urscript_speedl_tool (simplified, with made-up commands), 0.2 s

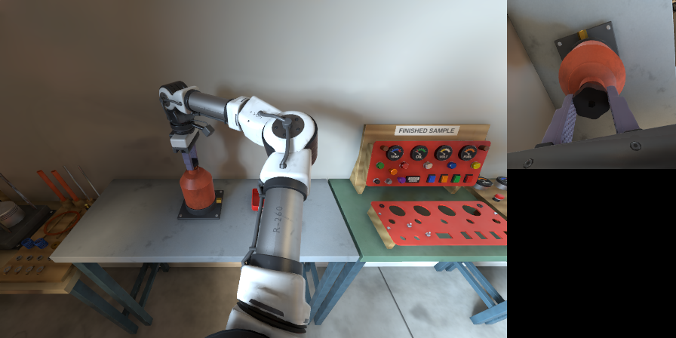R -208 407 543, 1 100 0, -8 0 -100, 39. Base. Camera 1472, 0 63 78, 100 0 0

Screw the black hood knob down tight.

speedl(in_tool([0.000, 0.000, 0.000, 0.01, -0.03, 0.03]), a=5)
rq_move(142)
set_base([0.000, 0.000, 0.00])
